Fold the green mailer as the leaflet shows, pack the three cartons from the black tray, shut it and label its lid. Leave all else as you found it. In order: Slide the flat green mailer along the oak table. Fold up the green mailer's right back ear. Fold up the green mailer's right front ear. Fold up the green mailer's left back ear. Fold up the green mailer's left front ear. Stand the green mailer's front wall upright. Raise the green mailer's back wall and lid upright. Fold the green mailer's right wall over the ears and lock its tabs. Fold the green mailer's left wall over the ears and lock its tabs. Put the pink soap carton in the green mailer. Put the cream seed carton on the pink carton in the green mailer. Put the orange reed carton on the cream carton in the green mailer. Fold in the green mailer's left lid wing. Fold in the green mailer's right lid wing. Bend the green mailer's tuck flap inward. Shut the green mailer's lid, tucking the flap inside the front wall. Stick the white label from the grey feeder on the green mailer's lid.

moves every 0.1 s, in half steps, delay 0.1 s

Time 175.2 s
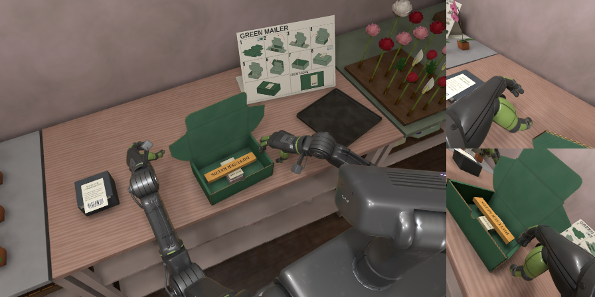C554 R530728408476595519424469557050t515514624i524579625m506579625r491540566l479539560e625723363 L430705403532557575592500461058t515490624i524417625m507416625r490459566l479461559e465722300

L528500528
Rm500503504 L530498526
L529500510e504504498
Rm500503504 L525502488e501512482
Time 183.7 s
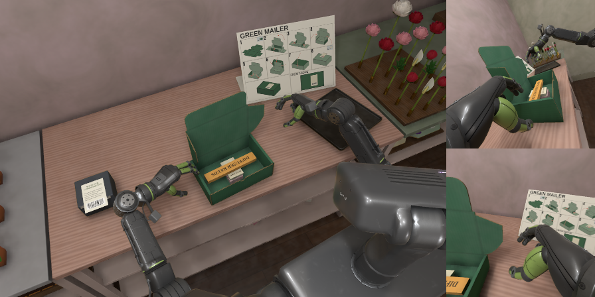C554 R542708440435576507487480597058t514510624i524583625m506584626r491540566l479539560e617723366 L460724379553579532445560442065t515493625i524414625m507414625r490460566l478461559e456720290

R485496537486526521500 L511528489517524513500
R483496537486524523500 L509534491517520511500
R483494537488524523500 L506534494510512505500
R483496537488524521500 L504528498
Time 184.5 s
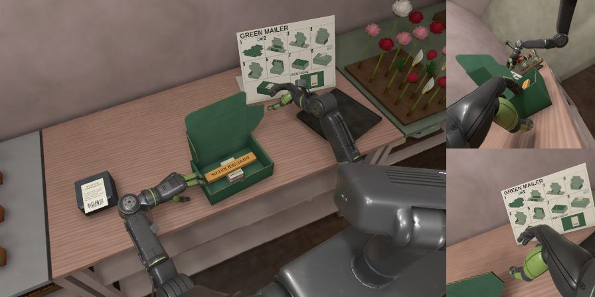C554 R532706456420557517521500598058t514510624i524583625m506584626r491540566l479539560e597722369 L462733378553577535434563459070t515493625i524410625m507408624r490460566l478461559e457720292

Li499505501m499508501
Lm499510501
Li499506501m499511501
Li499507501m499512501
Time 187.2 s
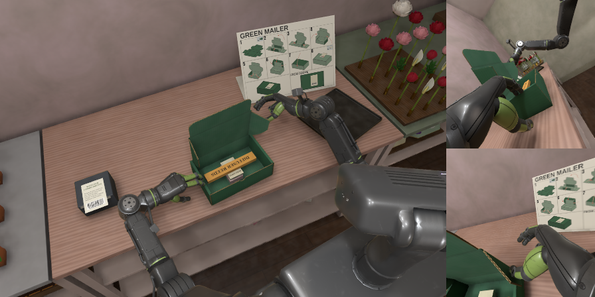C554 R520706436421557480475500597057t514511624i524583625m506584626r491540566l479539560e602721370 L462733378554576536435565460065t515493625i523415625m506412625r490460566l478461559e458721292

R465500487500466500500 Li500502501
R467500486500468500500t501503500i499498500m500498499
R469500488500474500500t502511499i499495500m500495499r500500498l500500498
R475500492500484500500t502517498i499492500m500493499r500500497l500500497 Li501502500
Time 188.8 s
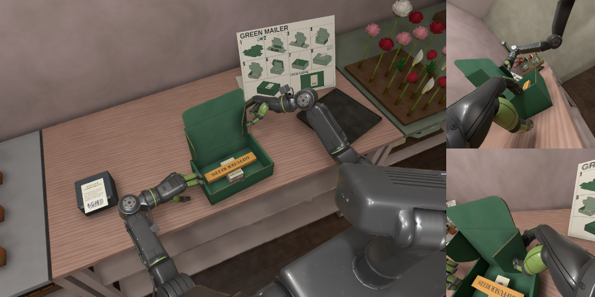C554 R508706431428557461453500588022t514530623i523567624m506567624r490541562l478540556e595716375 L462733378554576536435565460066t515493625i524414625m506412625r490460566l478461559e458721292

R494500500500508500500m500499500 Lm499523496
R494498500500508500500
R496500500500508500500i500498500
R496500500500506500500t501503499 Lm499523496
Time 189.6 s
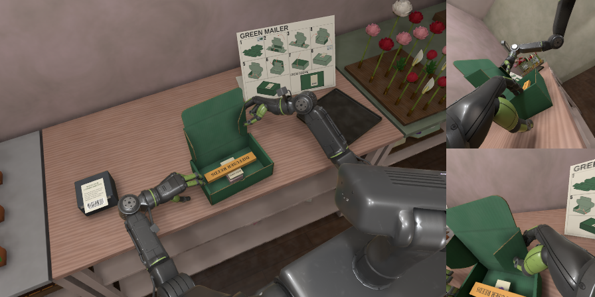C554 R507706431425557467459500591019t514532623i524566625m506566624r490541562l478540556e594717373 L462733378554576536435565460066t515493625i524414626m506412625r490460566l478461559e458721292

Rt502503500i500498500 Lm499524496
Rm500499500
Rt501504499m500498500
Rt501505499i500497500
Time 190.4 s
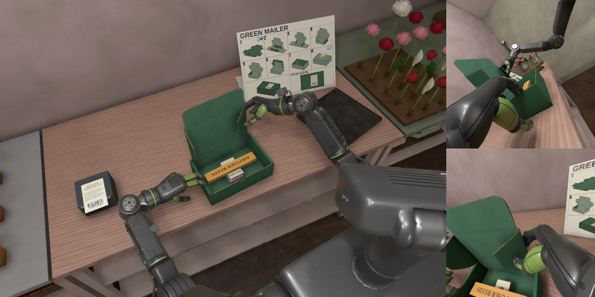C554 R507706431425557467460500592015t514534623i523564625m506564624r490541561l479540555e595718373 L462733378554576536435565460066t515493625i524413626m506412625r490460566l478461559e458721292

Rt502510497r500501497
Rt502510497i500494499m500495499l500501498
Rr500501497l500501498 Li499499499m499525496
Rm499495499l500501498
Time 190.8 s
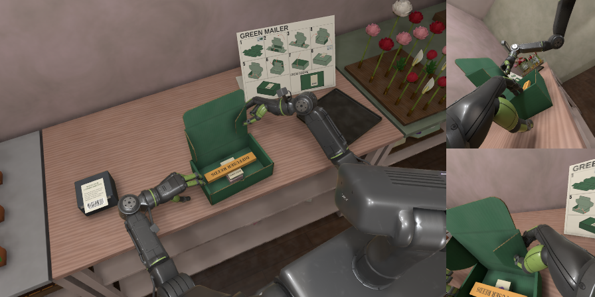C554 R507706431425557467460500592009t515538622i524562624m507562624r490542558l478541553e595718373 L462733378554576536435565460066t515493625i524413626m506412625r490460566l478461559e458721292

Rt501508498i499495499
Rt501508498r500501499
R496498498t501509498m500496499 Li501501501
R494498498i499495499m500496499
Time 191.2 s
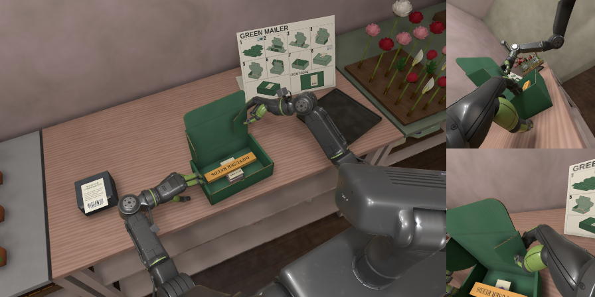C554 R507706431425557467460500592005t515539623i523559624m506560624r490543556l478542551e595718373 L462733378554576536435565460066t515493625i523412625m506413625r490460566l478461559e458721292

Rt500509497m500496499
Ri500495499m500496499
Rt500508497m500496499
Rt500506498i500496499m500497499
R502500498t500502499i499499499m500499499
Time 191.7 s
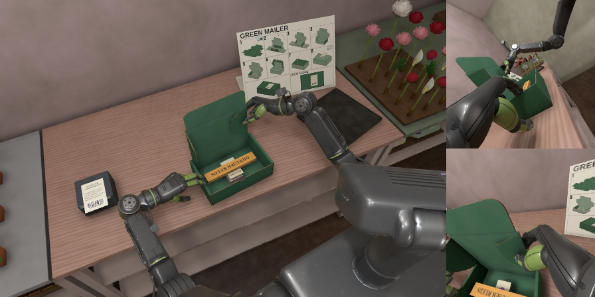C554 R507706431425557467460500592002t515541623i523557624m506558624r490543556l478542551e594718373 L462733378554576536435565460066t515493625i524413626m506413625r490460566l478461559e458721292

R504500498500498498500t500499500i499502500m500502500
R504500498t500497500i500504500m500504500
R504500500502498498500t500496500i500505500m500505500
R504500500t501490500i500509500m500508500r500498503l501498502 Li500501500
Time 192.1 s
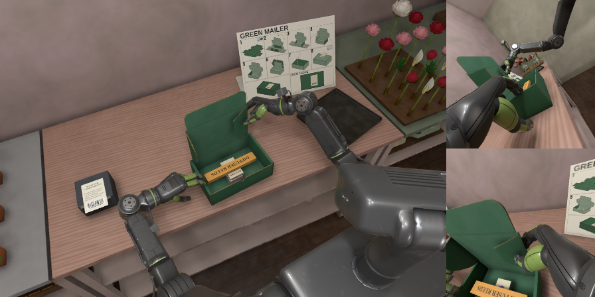C554 R507706430426558466459500591009t514537623i523561625m506561624r490543556l478542551e595718373 L462733378554576536435565460066t515493625i524413626m506413625r490460566l478461559e458721292

R504498500500498498500t501488501i500509501m500508501r500497504l500499503
R506498500500496498500t501481501i501512501m500510501r500498507l500498506
R508498501502496498500t501482501i501507501
R514498505502496496500t501486500r500500504l500500503
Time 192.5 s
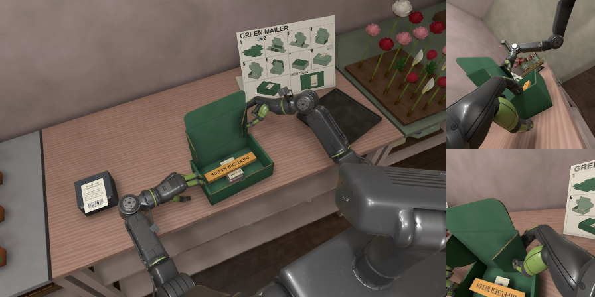C554 R509706430428559465456500590040t515518624i524574625m506573625r490540563l478540557e596717374 L462733378554576536435565460066t515493625i524413625m506413625r490460566l478461559e458721292

R521498509504496494500t501488499i500503500m500505500l501500502
R525498514505496490500t501494499i500505499m500506500r500500502
R529498518505496488500t500501500r500500502 Lm499525496
R538496525509498481500t499506501i500503500l500500501
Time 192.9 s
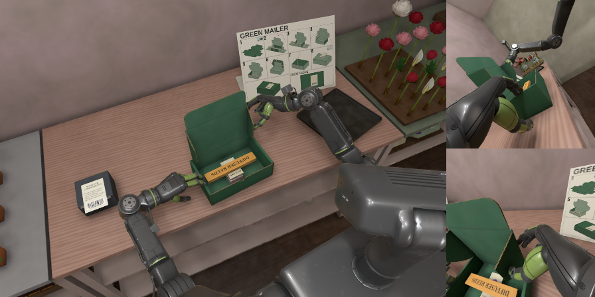C554 R514706433432564465454500589055t516508623i524578625m506578625r490540565l479540559e599714377 L462733378554576536435565460066t515493625i524413625m506413625r490460566l478461559e458721292

R544494529512500477500
R530496520509500485500
R511498507 Li500501500
hold
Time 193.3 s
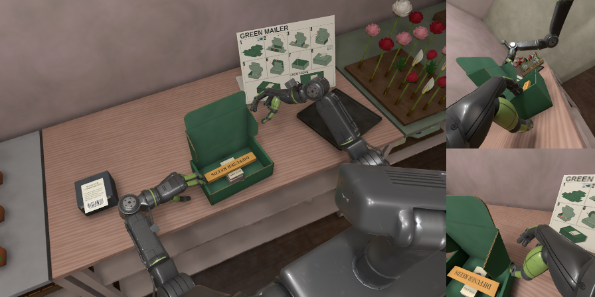C554 R522706438440574469454500589051t515514624i524580625m506580625r490540566l478540559e602710380 L462733378554576536435565461066t515493625i524413625m506413625r490460566l478461559e458721292

Lm500525496
R498492500502500500500t500506500i500494500m500495500
R502458504514494499500t500502500i500499500m500499500
R507422508526486500500t501508499i500496500m500497500r500500499l501500499
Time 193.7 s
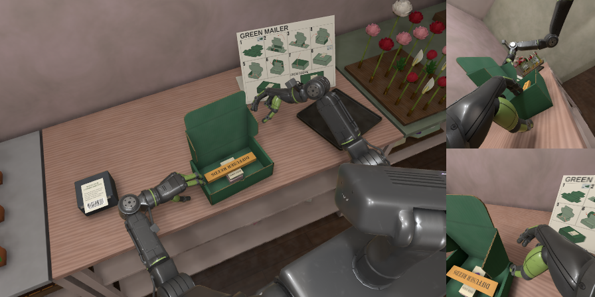C554 R522705438441575470453498588046t515517625i524577625m506577625r490540566l478540559e602709381 L462733378554576536435565460066t515493625i524413625m507413625r490460566l478461559e458721292

R507406508530484500500t500504500i500495500m500496500r499500500l500499500
R502412504530486496500t500504500i500495500
R492422499531490488500t500503500i500495500m500495500r500500501l500500501
R480434495529496482500t500503500i500497500m500496500 Lm498525496
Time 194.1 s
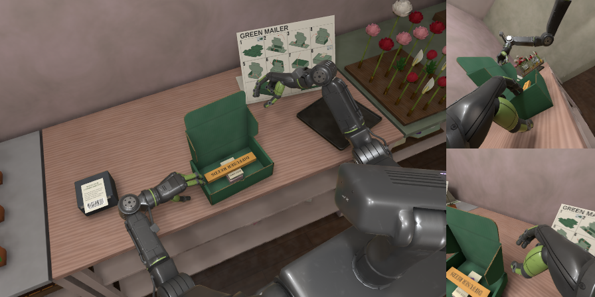C554 R523684440447583484443479579035t515522624i524572625m506573625r490540566l478539559e602699387 L462733378554576536435565460065t515493625i524413625m507413625r490460566l478461559e458721292

R471442492529500480500t500505499i500497499m500498499r500500499l501500500
R467446488528500478500t500501500i500499500m500498500r500500499
R465446489526500476500t500505499i500497499m500498499
R463452487524502478500t500499501i500500501m500499501r500500501
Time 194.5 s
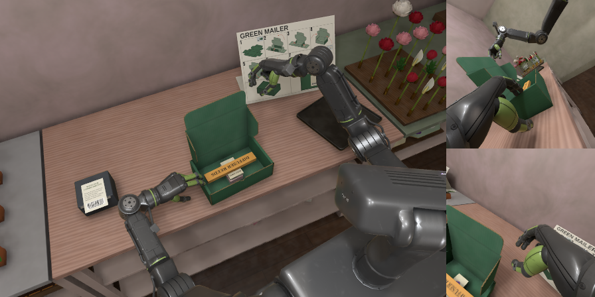C554 R518674439460592500439473575030t515525624i524569625m506570625r490540566l479539559e595688391 L462733378554576536435565460066t515493625i524413625m506413625r490460566l478461559e458721292

R448466476523502486500t500505499i500498500m500499500r500500499
R431484465518500495500t500498501i500502501m500501501r500500501
R419498456512500501500i500501500m501500500
R414508452508500505500
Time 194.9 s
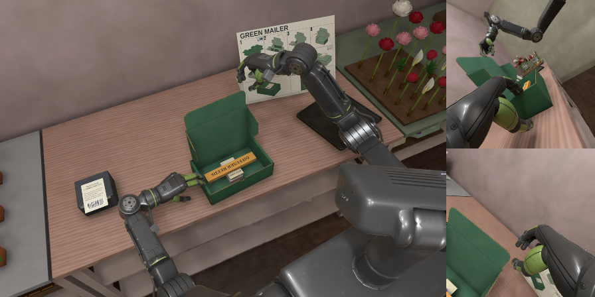C554 R506668433468594514437468571027t515527624i524569626m506569625r490540566l479539559e586685390 L462733378554576536435565461066t515493625i524413625m506413625r490460566l478461559e458721292

R423520456506500506500 Li501501500
R437530465504500504500e477510490
R450538472e492504497
R458536477e490506495
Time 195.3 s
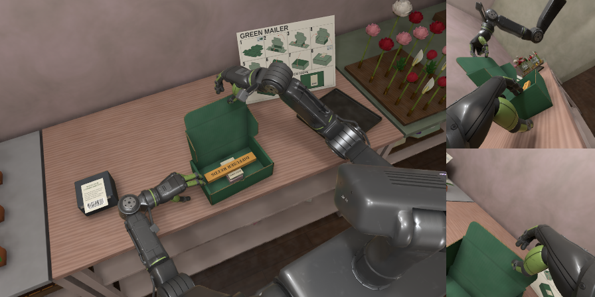C554 R488674424466592518438463570030t515525625i524569625m507569625r490540566l479539559e580687388 L462733378554576536435565461066t515493625i524413625m506413625r490460566l478461559e458721292

R475524484
hold
hold
hold
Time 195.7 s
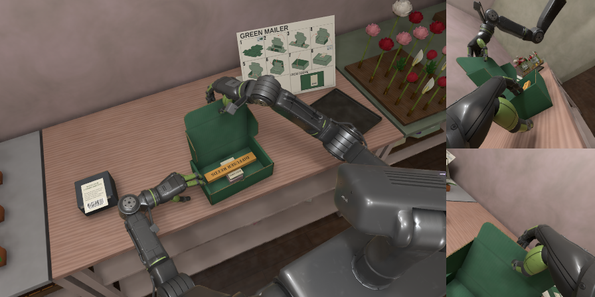C554 R485677422465592518438463570030t515525625i524569625m507569625r490540566l479539559e578688387 L462733378554576536435565461066t515493625i524413625m506413625r490460566l478461559e458721292

Li500501500m500526496
hold
Li499501500
R502498502
hold
Lm499526495
hold
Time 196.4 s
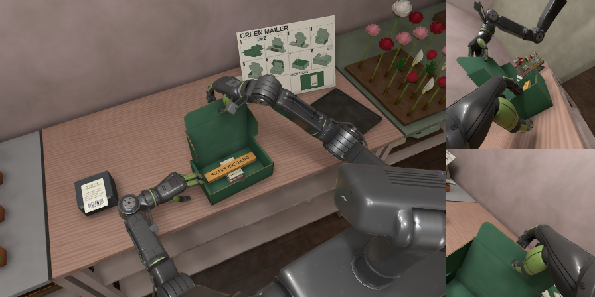C554 R485677422465592518438463570030t515525625i524569625m507569625r490540566l479539559e578688387 L462733378554576536435565460066t515493625i524413625m507413625r490460566l478461559e458721292

R500500498502500502500t500506500i500495500m499495500 Lm498526495
R502500494506500506500
R505502490513500511500t500506500i500495500
R507504489515500513500t500505500i500495500m500495500
R507504489515498513500t500505500i500495500
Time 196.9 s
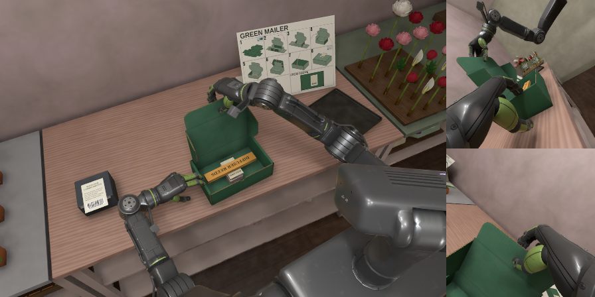C554 R486678421459588526441453566017t515531625i524564626m506564625r490540566l479539559e582693386 L462733378554576536435565461066t515493625i523413625m506413625r490460566l478461559e458721292

R505502490515498515500t500505500i500495500m500495500
R505502490515500515500t500506500i500494500m500495500
R505504490515500513500t499505500i500494500m500495500
R505504490515500513500t499501499i500499499m500495500
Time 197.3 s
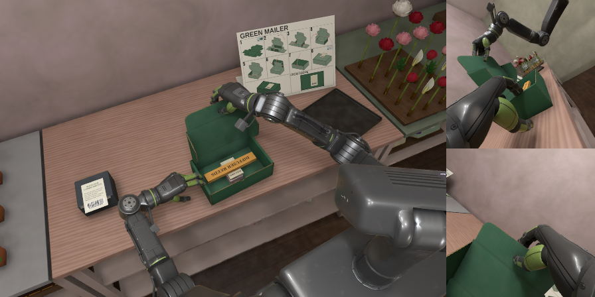C554 R487678419451580534446441561009t515535625i524560626m506558625r490540566l479539559e587700384 L462733378554576536435565461066t515493625i523413625m506413625r490460566l478461559e458721292

R505506492515500513500m500495500 Li501501500
R505508490515500513500m500495500
R507510485515500513500t500503500i499497500m501500500
R510514479515498513500t500509498i499494499m500499499r500500498l500500499 Lm500526495
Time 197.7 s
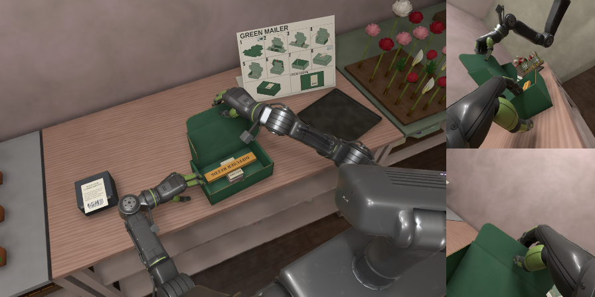C554 R489678417443569544454428552006t515535624i524562626m506553625r490540566l479539559e591707381 L462733378554576536435565461065t515493625i524414625m506413625r490460566l478461559e458721292

R512516475513498511500t501514496i498490497m500497497r500500497l500500497
R512520475513500511500t502517493i498486495m499494496
R510526475513500511500t502516494r500500497
R510530477511500511500m499494497r500500497l501501497
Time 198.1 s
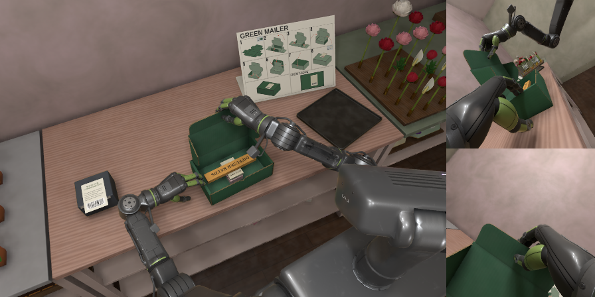C554 R491679412437559550460420545001t515539624i524559625m506552624r490541563l479539557e595715375 L462733378554576536435565460065t515493625i524414625m506413625r490460566l478461559e458721292

R509540481509498509500i498490497r500500497 Lm499526494
R507550485507498508500r500501497
R505556490505498508500t502514494i498492497m500494497r500501498l500500498 Li499500500
R501558492502498506500t501512495i498491497r500501498l500500498e523536458
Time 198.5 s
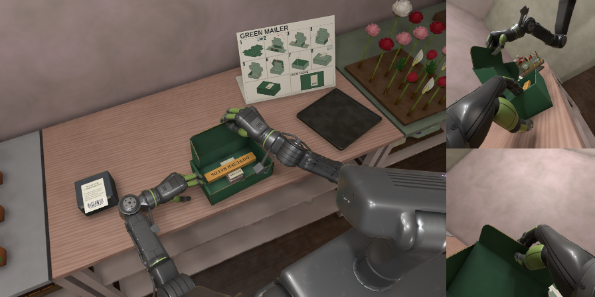C554 R495684406433549556467413536000t516544622i524558625m506555625r490542558l479540554e600724367 L463732378553576536435565460065t515493625i524414625m505414625r490460566l478461559e458721292

R500552496500498504500r500501498e518526469
R498542498i498493498l500501498 Lm500525495
R498538498498500498500r500500498 Li500499500
R498540496t501510496i499496499m500492497
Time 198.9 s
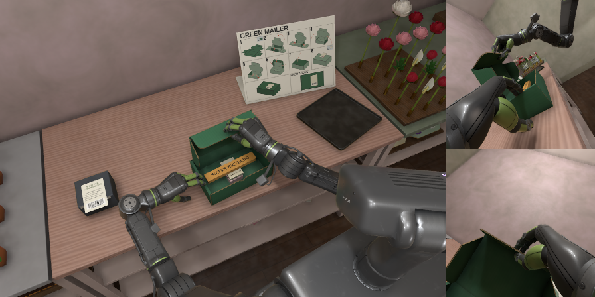C554 R496690404431545557470411534001t516542623i524557625m506558625r490543557l479540552e603728361 L463732378554576536435565460065t515493625i523414625m506414625r490460566l478461559e458721292

R498540494t500503499i500498499m500496499r500500501l500500501
R498540494t500498500i500500499m500499499r500500501l500499501 Lm501524496
R495538492492500495500t500497500i500501499m499499499
R493534492492500495500t500499500i500498499m499495498
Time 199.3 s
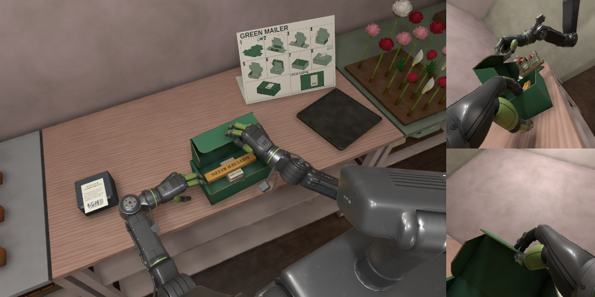C554 R497694402431545557470411534011t515538624i524561625m506566627r490543557l478540552e605731357 L463732378553576536435564460065t515493625i523413625m506414625r490460566l478461559e458721292

R494532494491498493500t501499499i500500499m500495498
R494532500491498493500t501496500i500503500m500496498r500499502l501500502
R492534503489500493500t500494500i499505500m500493497r500498504
R490528507489500491500t500489500i499508500m500495497r500499504l501499505
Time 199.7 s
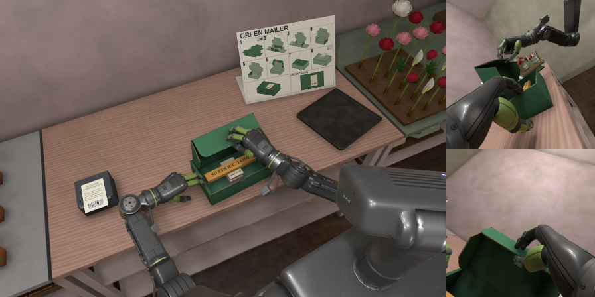C554 R498698400432548556468412536022t515532624i524564625m506574627r490542559l479540553e606732356 L463732378553576536435564460066t515493625i523413625m507414625r490460566l478461559e458721292

R491504511485500487500t500477499i499518500m500505497r500500504l500499503 Lm500524496
R491476517481500483500t500475500i500520500m500515497r500500503
R493452519479500482500t500483500i500516500m500518498l500500502 Li500501500
R493438517476502480500m500514499r500500502e457432575 Lm499524496
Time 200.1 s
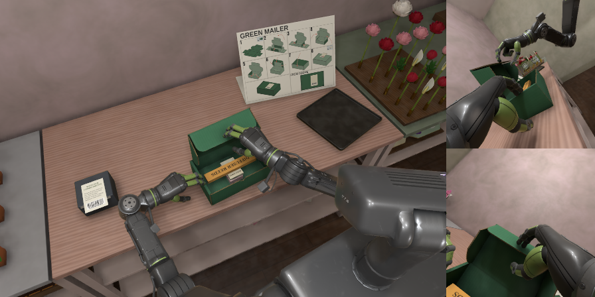C554 R496694403438561549459421546062t515508624i524585625m506585624r490541563l478539557e602725366 L462733378554576536435565460066t515493625i523412625m507413625r490460566l478461559e458721292

R493434511474502480500 Li501501500
R492436503472502480500m500499501r500500502l500500502
R494442498468502480500m500496501
R492446499469504482500m500495501r500499501
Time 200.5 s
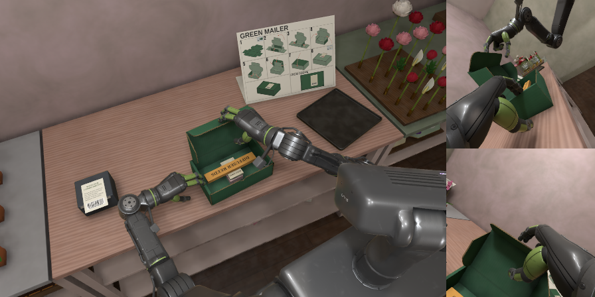C554 R495682403449579534449440562067t515506624i524587625m506589624r490541565l478539559e590710379 L462733378554576536435565460066t515493625i524413625m507413625r490460566l478461559e458721292

R488452507469504482500m500497501e444428532 Li500501501
R484458521467502482500m500499501e463412539 Lm498524496
R479460538467500484500e479400542
R477466546469498486500e486404533 Li499502500
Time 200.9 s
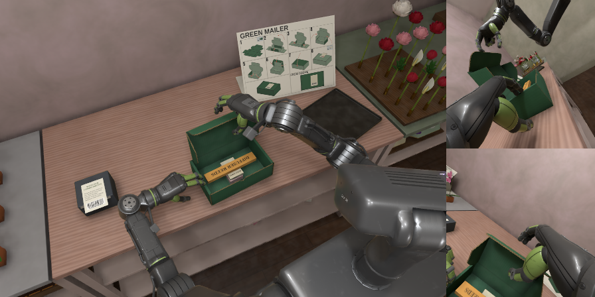C554 R493674405459590517444461573066t515506624i524587625m506587625r490540566l478539560e581691387 L462733378554576536435565460066t515493625i524413626m507413625r490460566l478461559e458721292

R486478533479498493500e493442517
hold
R500500500500500500500
hold
